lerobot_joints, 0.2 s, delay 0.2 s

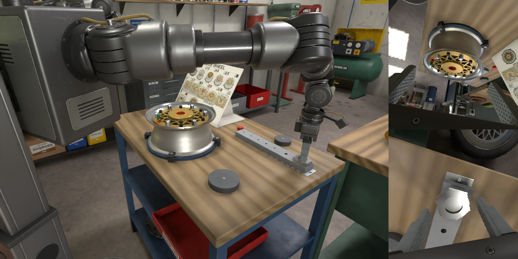R joints 99 63 -124 67 -67 14 4, 482 -639 62, 0 0 -100, -100 -1 0, 70. L joints 105 32 -92 89 -66 42 51, 535 110 307, -21 -60 -77, 94 -33 0, 110. Torso joints 789. Base. Camera -295 -621 477, 80 42 -43, 46 -89 -1
{"right_j1.pos": 98.8, "right_j2.pos": 63.4, "right_j3.pos": -124.2, "right_j4.pos": 66.6, "right_j5.pos": -67.2, "right_j6.pos": 13.7, "right_j7.pos": 4.2, "right_grip.pos": 64, "left_j1.pos": 104.8, "left_j2.pos": 32.4, "left_j3.pos": -91.5, "left_j4.pos": 89.1, "left_j5.pos": -66.2, "left_j6.pos": 41.6, "left_j7.pos": 51.4, "left_grip.pos": 100, "t1.pos": 788.8, "forward.pos": 0.0, "left.pos": 0.0, "turn_left.pos": 0.0}

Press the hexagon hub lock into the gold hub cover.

{"right_j1.pos": 95.5, "right_j2.pos": 62.8, "right_j3.pos": -123.7, "right_j4.pos": 65.7, "right_j5.pos": -64.3, "right_j6.pos": 13.7, "right_j7.pos": 4.6, "right_grip.pos": 64, "left_j1.pos": 104.8, "left_j2.pos": 32.4, "left_j3.pos": -91.5, "left_j4.pos": 89.1, "left_j5.pos": -66.1, "left_j6.pos": 41.6, "left_j7.pos": 51.4, "left_grip.pos": 100, "t1.pos": 788.8, "forward.pos": 0.1, "left.pos": 0.0, "turn_left.pos": 0.0}
